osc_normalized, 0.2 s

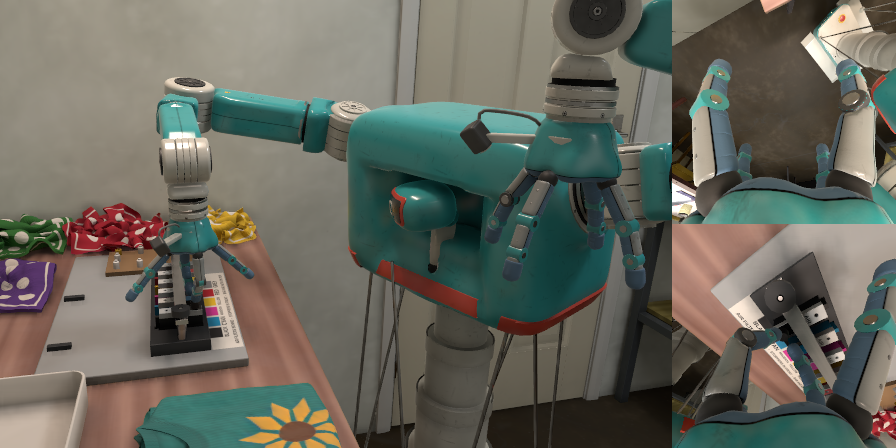R 431 -209 94, -1 1 -100, -17 -99 -1, 14, tips 0 -13 123, 96 0 109, 0 14 123, -96 0 108. L 317 333 301, 1 1 -100, 0 -100 -1, 126, tips 0 73 123, 73 0 123, 0 -73 123, -73 0 123. Base. Camera 817 598 488, -62 -73 -30, -77 64 3

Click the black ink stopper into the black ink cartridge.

[0.000, 0.000, 0.000, 0.000, 0.000, 0.000, 0.91, 0.000, 0.020, 0.000, 0.000, 0.000, 0.000, 0.000, -0.018, 0.001, 0.000, 0.000, 0.000, 0.000, 0.000, 0.000, 0.000, 0.000, 0.000, -1.00, 0.000, 0.000, 0.000, 0.000, 0.000, 0.000, 0.000, 0.000, 0.000, 0.000, 0.000, 0.000, 0.000, 0.000, 0.000]
